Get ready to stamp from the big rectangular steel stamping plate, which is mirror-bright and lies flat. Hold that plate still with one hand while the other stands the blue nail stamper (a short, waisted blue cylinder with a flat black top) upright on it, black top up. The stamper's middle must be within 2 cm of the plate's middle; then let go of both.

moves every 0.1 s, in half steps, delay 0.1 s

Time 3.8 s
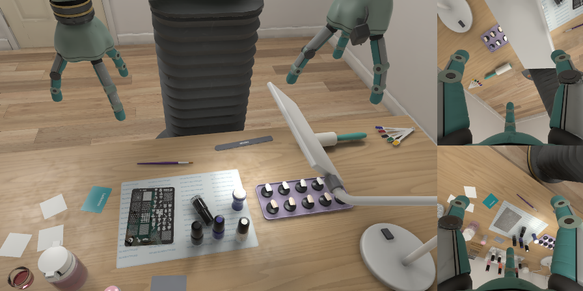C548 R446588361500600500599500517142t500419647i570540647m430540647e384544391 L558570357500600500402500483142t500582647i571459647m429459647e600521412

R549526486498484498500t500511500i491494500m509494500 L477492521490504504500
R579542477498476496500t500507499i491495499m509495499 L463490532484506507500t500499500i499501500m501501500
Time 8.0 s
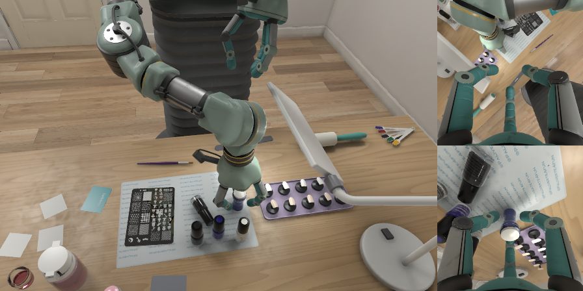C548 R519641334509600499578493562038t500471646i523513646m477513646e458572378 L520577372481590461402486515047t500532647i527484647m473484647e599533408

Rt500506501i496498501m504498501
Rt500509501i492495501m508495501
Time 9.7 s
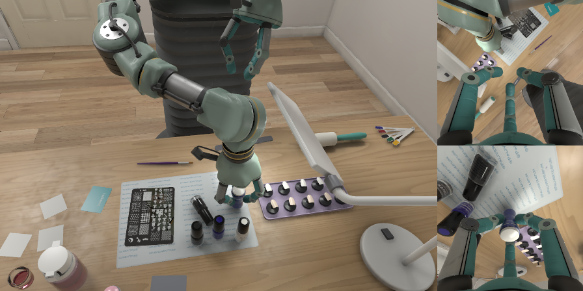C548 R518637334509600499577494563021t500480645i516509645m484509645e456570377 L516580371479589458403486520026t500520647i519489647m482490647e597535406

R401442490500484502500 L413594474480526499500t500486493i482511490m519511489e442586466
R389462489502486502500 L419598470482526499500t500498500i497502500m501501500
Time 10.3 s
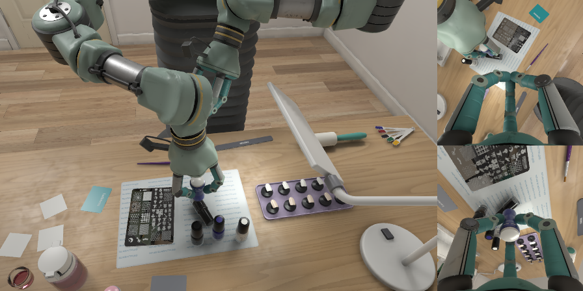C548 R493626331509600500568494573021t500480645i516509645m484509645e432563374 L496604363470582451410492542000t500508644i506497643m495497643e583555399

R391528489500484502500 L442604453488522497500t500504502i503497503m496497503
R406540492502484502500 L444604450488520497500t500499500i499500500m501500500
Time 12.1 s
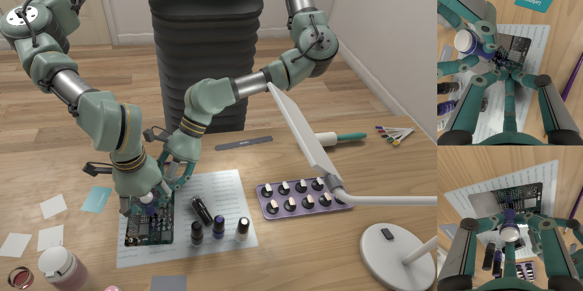C548 R468638328507600502556494582021t500480645i516509645m484509645e417567378 L475646344461577450424503565005t500511647i510494646m493495645e561583400

Lm494498503
R502496504 Lm493498503
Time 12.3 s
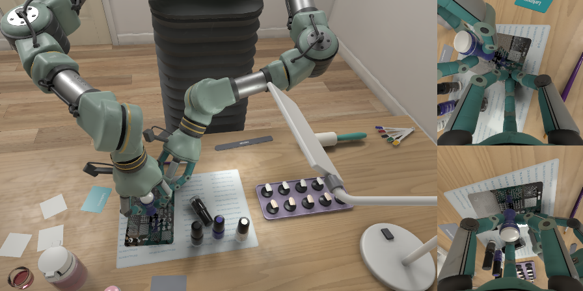C548 R468638328507600502557494582021t500480645i516509645m484509645e417567378 L475646344461577450424503565006t500511647i510494646m492495645e561583400

hold
Lm493498503
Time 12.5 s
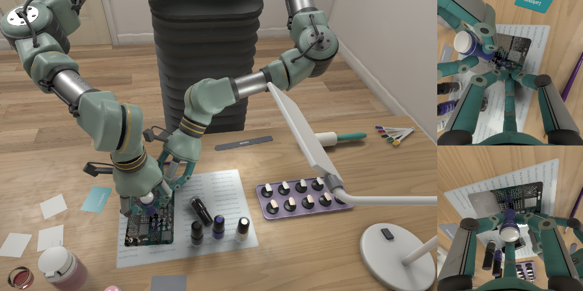C548 R468638328507600502557494582021t500480645i516509645m484509645e417567378 L475645344461577450424503565006t500511647i510494646m492495646e561583400

hold
Lm492498503
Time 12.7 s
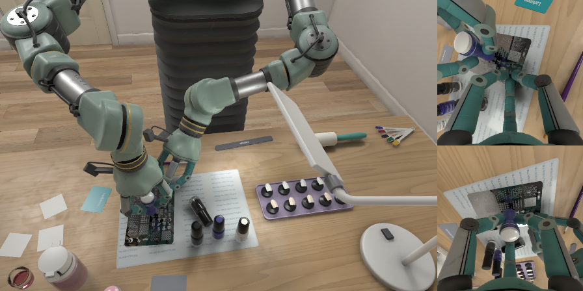C548 R469638328507600502556494582021t500480645i516509645m484509645e417567378 L475645344461577450424503565006t500511647i510494646m492495646e561583400

Ri490493495
R502498502 Lm491498504
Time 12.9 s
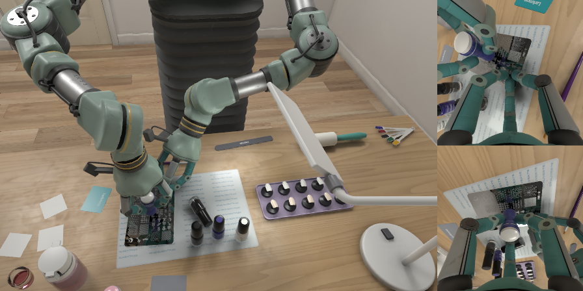C548 R469638328507600502556494582021t500480645i516509645m484509645e417567378 L475645344461577450424503565006t500511647i510494646m492495646e561583400

R502506500
R502516500
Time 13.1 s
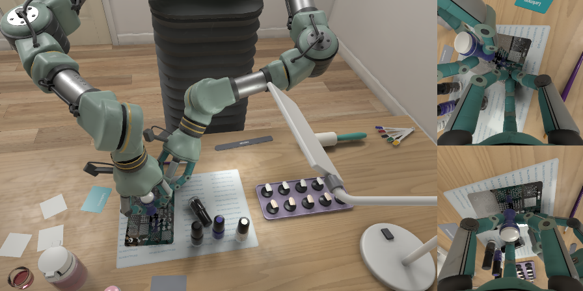C548 R468638328507600502557494582022t500480645i516509645m484509645e417567378 L475645344460577450424503565006t500511647i510494646m491495646e561583400

R502518500 Lm491498504
R502514500
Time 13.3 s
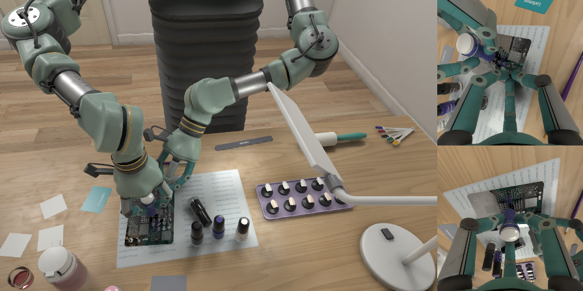C548 R469639328507600502557494582022t500480645i516509645m484509645e417568378 L475645344460577450424503565006t500511647i510494646m491494646e561583400

hold
R502500502 Lm490497503
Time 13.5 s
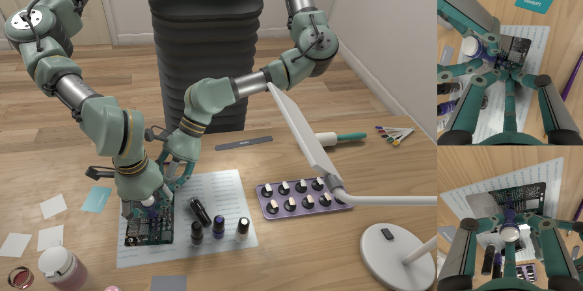C548 R469641328507600502557494582022t500480645i516509645m484509645e418569378 L475645344460577450424503565006t500511647i510494646m491495646e561582400

hold
hold
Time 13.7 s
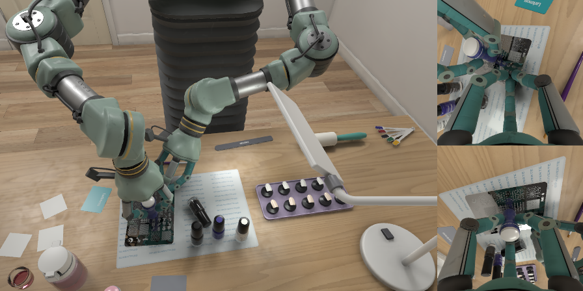C548 R469641328507600502556494582022t500480645i516509645m484509645e418569378 L475645344460577450424503565006t500511647i510494646m491495647e561582400

Rt500508497m510494495
Rt500504499i495497498m505497498 Lm490497504
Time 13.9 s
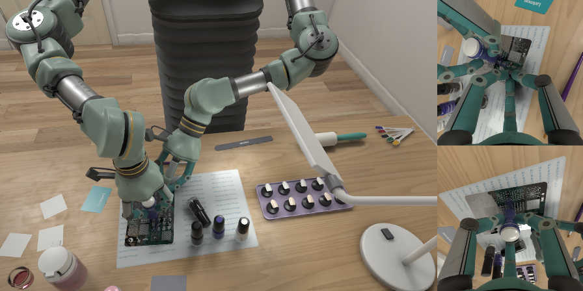C548 R469641328507600502556494582022t500480645i516509645m484509645e418569378 L475645344460577450424503565007t500511647i510494646m491494646e561582400

Rt500500499i500501500m500501500
Rt500499500i501501500m499501500
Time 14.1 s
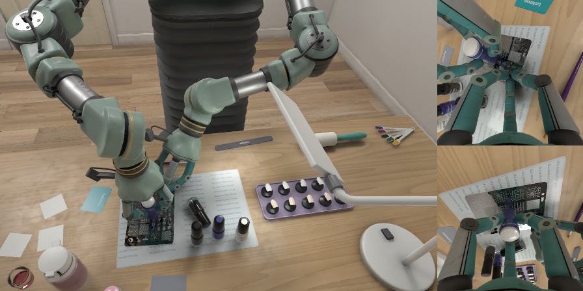C548 R469641328507600502556494582022t500480646i516509646m484509645e418569378 L475645344460577450424503565007t500511647i510494646m490494646e561582400

Rt500497500i502501500m498501500
Rt500496500i503501500m497501500 Lm490497504
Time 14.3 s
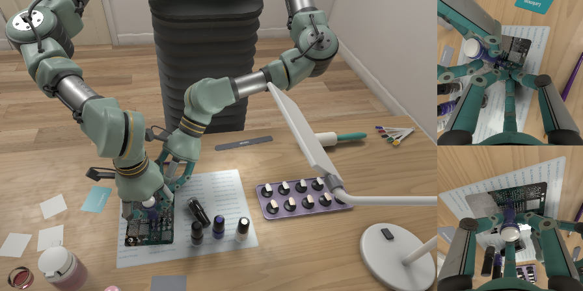C548 R469641328507600502556494582025t500479646i517510646m483510646e418569378 L475645344460577450424503565007t500511647i510494646m490494646e561582400

Rt500494500i507504500m494504500
Rm494504500
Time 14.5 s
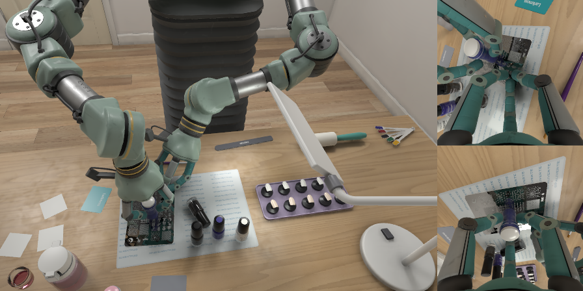C548 R469641328507600502556494582028t500476646i519510646m482511646e418569378 L475645344460577450424503565007t500511647i510494646m490494646e561582400

Rt500497501m495503501
Rt500498501i502502501 Lm489497504
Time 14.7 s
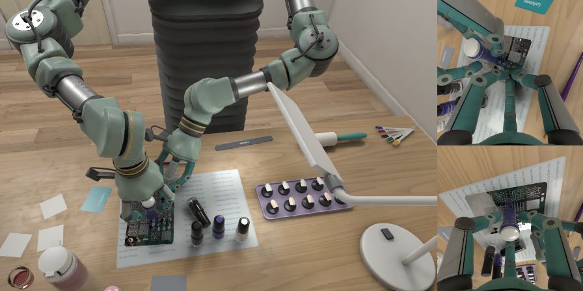C548 R469641328507600502556494582037t500473646i523513646m478513646e418569378 L475645344460577450424503565007t500511647i510494646m490494646e561582400

Ri502501501m498501501
R500490502t500493500i507504500m493504500 L504498502
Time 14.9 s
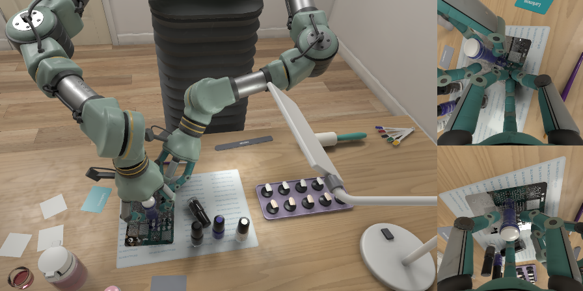C548 R469641328507600502556494582041t500471647i525514646m476514646e418569378 L475645344460577450424503565007t500511647i510494646m490494646e561582400

R500480502t500493500 L504492502
R498458504 L504480504
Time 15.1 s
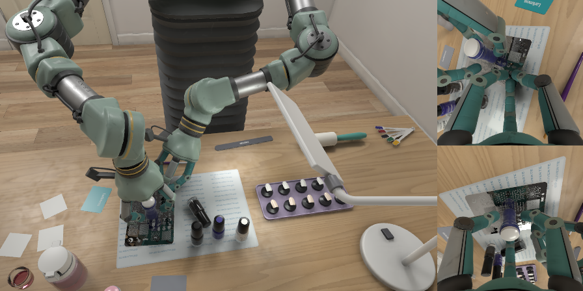C548 R469641328507600502556494582045t500469647i527515647m474515647e418569378 L475645344460577450424503565007t500511647i510494646m490494646e561582400

R494434504 L504464506
R488416507 L509444516m494498502
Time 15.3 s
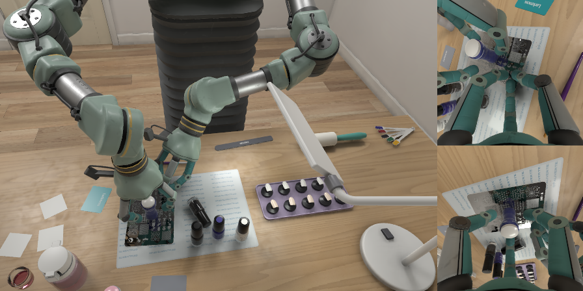C548 R469639328507600502556494582055t500465647i531517646m470518646e417568378 L475644344461577450424503565010t500511647i510494646m486493648e561582400

R480406507t500499500 L511428528t500501500i501500500m502500499
R466410509t500491500i508505500m492504500 L518426545t500510500i508495500m500497497
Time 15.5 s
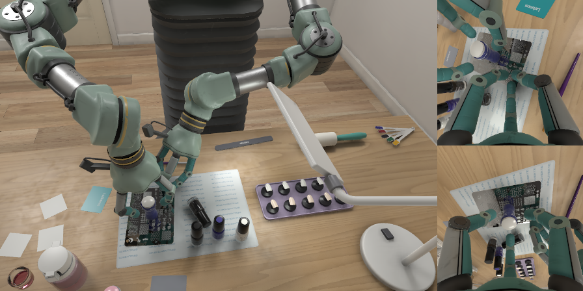C548 R468632328507600502556494582056t500464647i531518646m469518646e415564378 L475641344461577450424503565013t500511647i510494646m481492650e563579399

R456414510500498500500 L525432559t500515500i513493500m496495497
R446428510e458470512 L531444569
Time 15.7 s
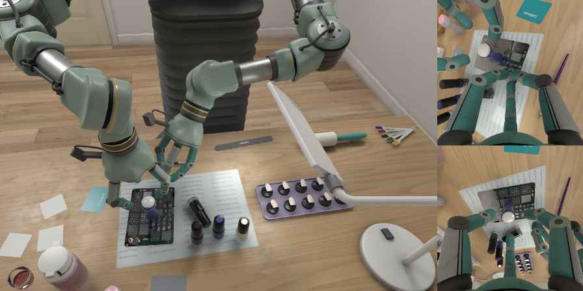C548 R465624328507600502556495582060t500462647i533519646m467519646e412559378 L476634347461577450424503565016t500514647i512493646m483491649e566575398

R444440510e459474514 L533454575
R450458510 L529466569
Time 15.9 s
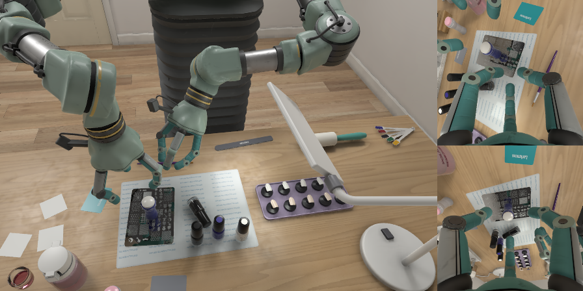C548 R461618329507600502556495583072t500456647i538522646m462522646e408555379 L479629353461577450424503565032t500525647i520488646m479488647e570572398

R462474510 L522476553
R478486507 L513486533
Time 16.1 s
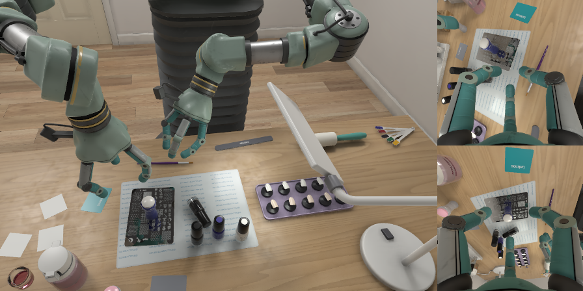C548 R456614330507600502556495583073t500455647i539522646m461522646e404554380 L482626359461577450424503565036t500526647i523487646m477487647e573570399

hold
R498496502
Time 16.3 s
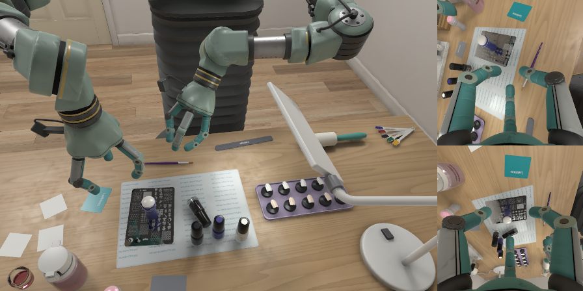C548 R453613330507600502556495583073t500455647i539523646m461522646e402553381 L483625362461577450424503565037t500527647i523487646m477487647e575570399

hold
hold
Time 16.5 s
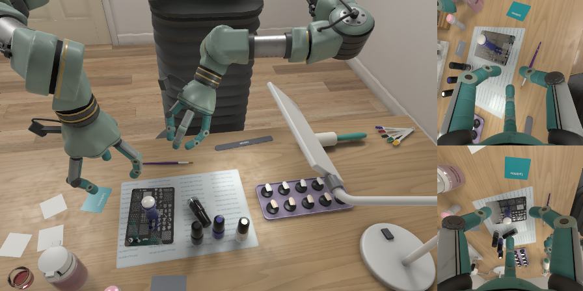C548 R453613330507600502556494583073t500455647i539523646m461522646e401553381 L483625363461577450424503565037t500527647i523487646m477487647e575569399

hold
hold
L502498504
L504498504
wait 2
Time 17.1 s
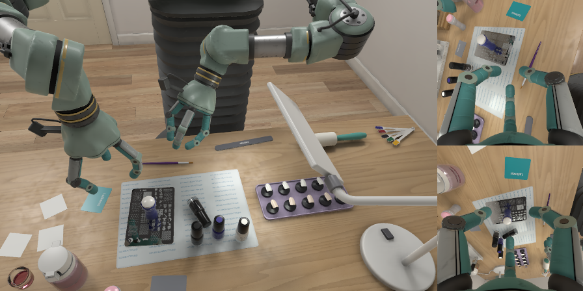C548 R453612330507600502556494583073t500455647i539523646m461522646e401553381 L483625363461577450424503565037t500527647i523487646m477487647e575569399

hold
hold
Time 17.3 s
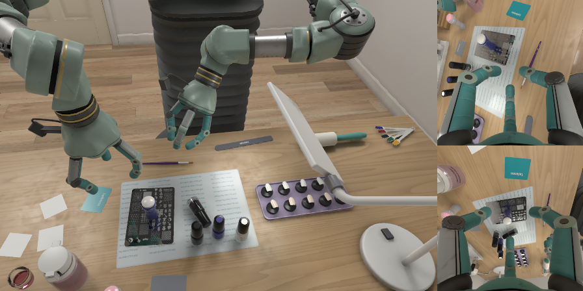C548 R453612330507600502556494583073t500455647i539523646m461522646e401553381 L483625363461577450424503565037t500527647i523487646m477487647e576569399

hold
hold
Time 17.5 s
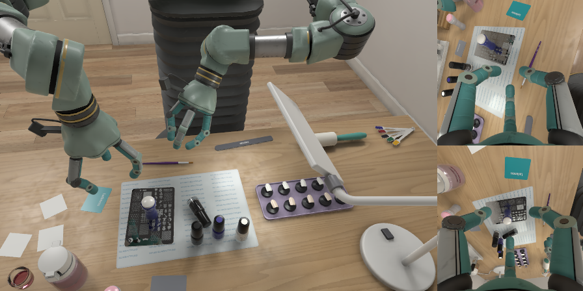C548 R453612330507600502556494583073t500455647i539523646m461522646e401553381 L483625363461577450424503565037t500527647i523487646m477487647e576569399

hold
hold
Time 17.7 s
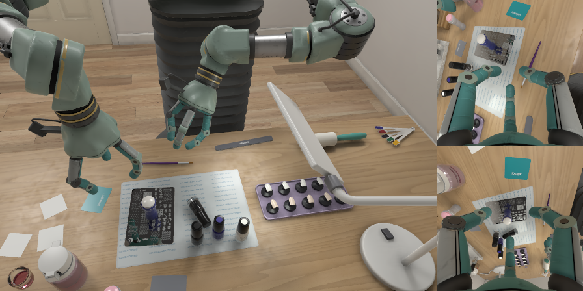C548 R453613330507600502556494583073t500455647i539523646m461522646e401553381 L483625363461577450424503565037t500527647i523487646m477487647e576569399

hold
hold
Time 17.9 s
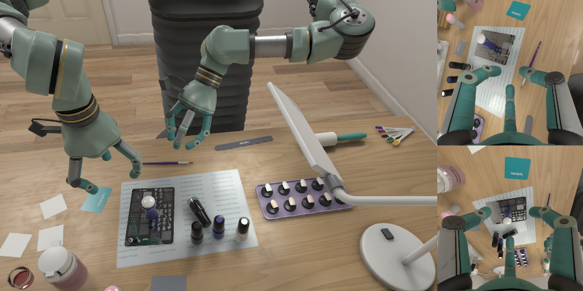C548 R453613330507600502556494583073t500455647i539523646m461522646e401553381 L483625363461577450424503565037t500527647i523487646m477487647e576569399

done
